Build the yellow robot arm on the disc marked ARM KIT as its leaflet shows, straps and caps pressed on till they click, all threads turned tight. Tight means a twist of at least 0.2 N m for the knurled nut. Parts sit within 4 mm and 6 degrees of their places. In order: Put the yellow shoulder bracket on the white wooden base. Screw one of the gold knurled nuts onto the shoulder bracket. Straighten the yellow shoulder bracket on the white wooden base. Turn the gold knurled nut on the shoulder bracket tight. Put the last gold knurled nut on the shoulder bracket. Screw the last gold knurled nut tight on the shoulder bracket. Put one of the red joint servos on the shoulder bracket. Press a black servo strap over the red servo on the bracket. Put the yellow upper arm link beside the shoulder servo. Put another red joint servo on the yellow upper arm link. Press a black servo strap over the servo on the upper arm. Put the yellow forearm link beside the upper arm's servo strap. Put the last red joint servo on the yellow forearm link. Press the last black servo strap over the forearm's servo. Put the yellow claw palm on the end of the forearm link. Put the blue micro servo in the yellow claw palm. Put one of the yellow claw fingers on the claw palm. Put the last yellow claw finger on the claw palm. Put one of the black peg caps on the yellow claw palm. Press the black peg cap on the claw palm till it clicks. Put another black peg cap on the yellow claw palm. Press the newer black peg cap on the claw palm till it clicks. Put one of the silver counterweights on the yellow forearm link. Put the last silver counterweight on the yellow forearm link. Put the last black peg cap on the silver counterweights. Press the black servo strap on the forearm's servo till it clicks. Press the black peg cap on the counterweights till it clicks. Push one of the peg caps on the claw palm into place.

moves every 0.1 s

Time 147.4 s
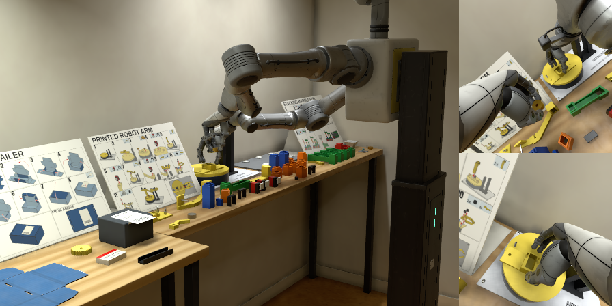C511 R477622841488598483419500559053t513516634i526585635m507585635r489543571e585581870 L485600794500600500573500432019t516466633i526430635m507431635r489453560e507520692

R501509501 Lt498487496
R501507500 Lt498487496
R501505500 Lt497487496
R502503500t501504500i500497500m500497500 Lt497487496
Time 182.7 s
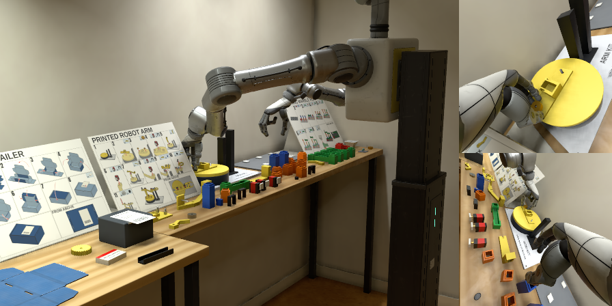C511 R544600875500600500401500488053t513516634i526585636m507585636r489544571e643569925 L462626834501600499552499415023t515469634i526430635m506429635r489453561e494541733

L501499500501445501500t500501500m500499499
L501499501501445501500
L501499501500445501500e506527539
L501499501499444501500r500501503
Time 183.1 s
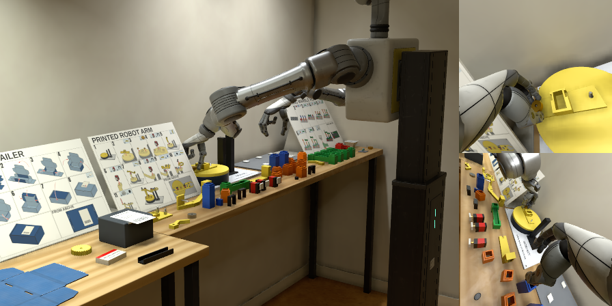C511 R544600875500600500401500488053t513516634i526585636m507585636r489544571e643569925 L462626834501600502598499480025t515470634i526429635m506428634r489453561e497555741

L501499501498444501500t500501500m500500501r500502506e509521554
L501500500498446501500t500499500i499502500m501499501r500503510
L502498500498458501500t500497500i499504500m501503501
L503499500498474500500t500498500i500501500m500501500
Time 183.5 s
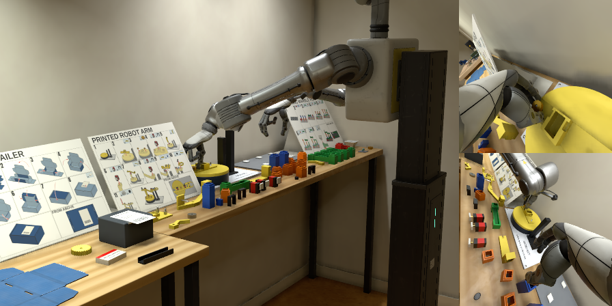C511 R544600876500600500401500488053t513516634i526585636m507585636r489544571e643569925 L462626835500600502585499552023t515469634i525430636m507428635r489457570e501563760

L502499499498496500500t500493499i500503499m500503499r500500499
L501499499499515501500t501488497i499506498m500506498r500500497e495493491
L501499498500534501500t501485495i499508497m500508497r500500497
L501499498500548500500t501486495r500500497
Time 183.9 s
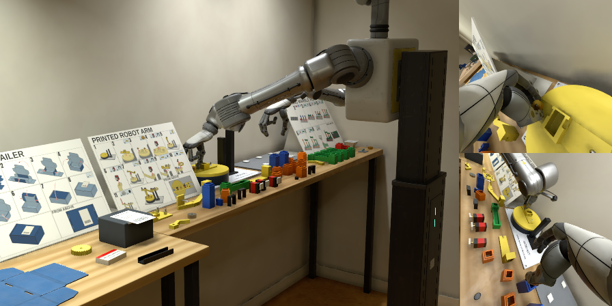C511 R545600876500600500401500488053t513516634i526585636m507585636r489544571e643569925 L462626835500600500593500536019t516465634i526431635m507430635r489457568e500561756

L501499498500554500500t501485495i499509498m499508497r500500497e490479454
L501498499501555500500t501485495r500500497
L501498499501555499500t501485496r500499497
L501499499501556499500t501485496r500499497e494473469
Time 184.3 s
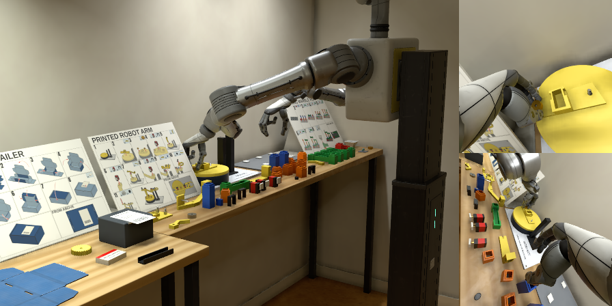C511 R544600875500600500401500488053t513516634i526585636m507585636r489544571e643569925 L462626834500600499590500457018t516465633i526432635m506430635r489456564e496552737

L501499499501556499500t501485496r500499497
L501499499501554499500t501489496i499506498m500505498
L501498500502542499500t500496499i500502500m500502500r500500501e491459510
L501498500502525499500t500501500i500499500m500499500
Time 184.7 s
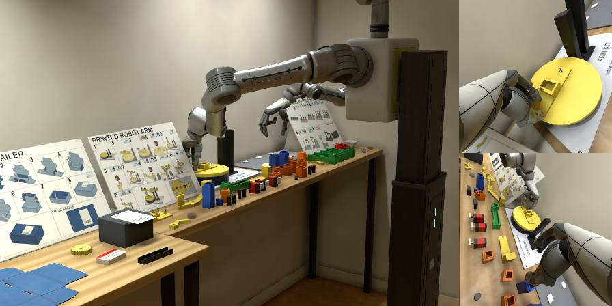C511 R544600875500600500401500488053t513516634i526585636m507585636r489544571e643569925 L462626834500600499536500407019t516466634i526432635m506430635r489456562e493536734

L501498500501504500500
L501498500500484500500i500499500m500499500
L502499500500466500500t500499500i500498500m500498500
L501500500500452500500t500500499e509541501
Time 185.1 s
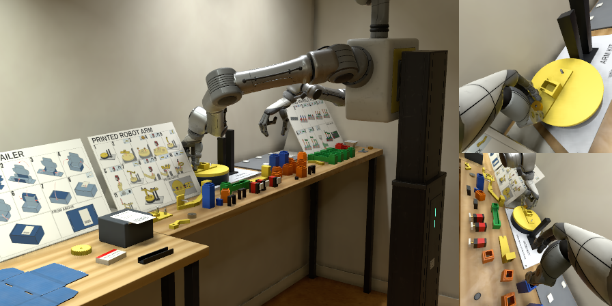C511 R544600875500600500401500488053t513516634i526585636m507585636r489544571e643569925 L462626834500600500552500415022t516467634i526431635m506428635r489456563e494542732

L500499500500445501500t500501500
L500499501500444501500
L501499501500444501500m500501500e506528539
L501499501499444501500i500499500r500501502
